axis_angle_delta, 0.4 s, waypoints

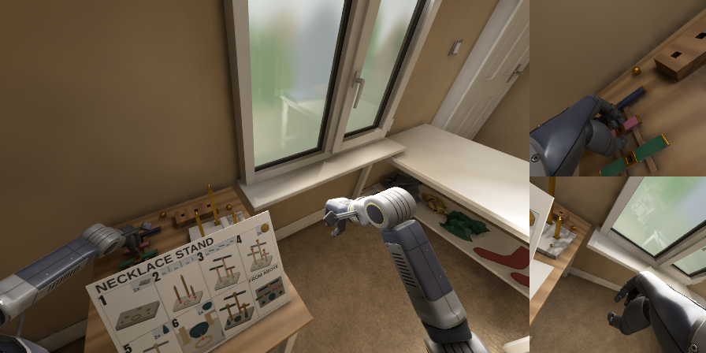R 504 -164 930, 0 0 -100, 95 30 0, 11, tips 15 29 124, 15 65 125, 6 43 74, -10 40 66, -22 39 60. L 491 506 765, 0 0 -100, -84 -54 0, 17, tips 15 -31 124, 24 -63 126, 7 -63 125, -10 -40 67, -22 -39 60. Base. Head 4 39. Camera 118 8 1434, 77 6 -63, 7 -100 0

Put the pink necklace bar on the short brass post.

right thumb: 0.0 0.0 0.0; index: 0.0 -0.1 0.0; middle: 0.0 0.0 0.0; little: 0.1 0.0 -0.1
left position: 0.0 0.0 0.0; gripper: 0.0; thumb: 0.0 -0.5 -0.1; index: 0.0 0.6 0.0; middle: 0.0 0.5 0.0; ring: -0.1 0.0 0.0; little: 0.1 0.0 0.0
